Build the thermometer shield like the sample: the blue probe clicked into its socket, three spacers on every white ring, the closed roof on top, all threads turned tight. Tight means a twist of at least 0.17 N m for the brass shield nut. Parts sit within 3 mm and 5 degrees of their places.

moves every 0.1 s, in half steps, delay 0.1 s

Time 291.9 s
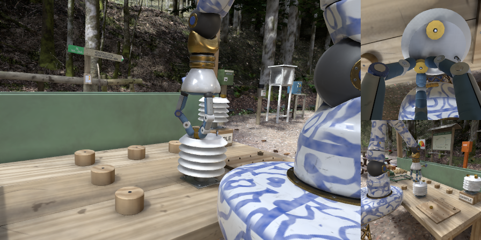C509 R512534404500600500599500489020t500482646i517507646m485509646e548416356

R502504502500410500500t500498500i501501500m498501500
R500502500500396500500t500498500m498501500
R500502500500392500500t500499500i501501500m498501500
R500500500500394500500i501501500
R500500500500394500500
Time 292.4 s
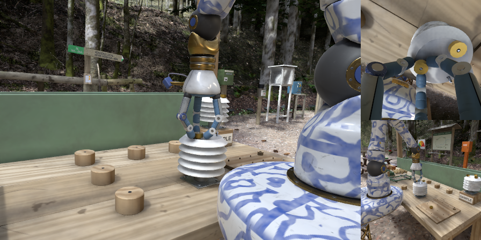C509 R512535404500600500577500564025t500479646i519508646m483511646e548416357

R500500500500394500500t500499500i501502500m499500500
R500500500500392500500
R500500500500392500500i500502500m499500500
R500500500500392498500
R500498500500394498500
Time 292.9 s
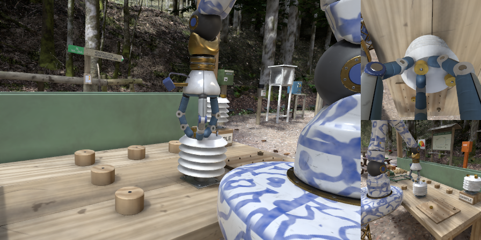C509 R512535404500600500486500599028t500478646i519510646m481511646e549416358

R500498500500394500500
R500500500500392500500
R500500500500392500500
R500500502500394500500
R502500500500402500500
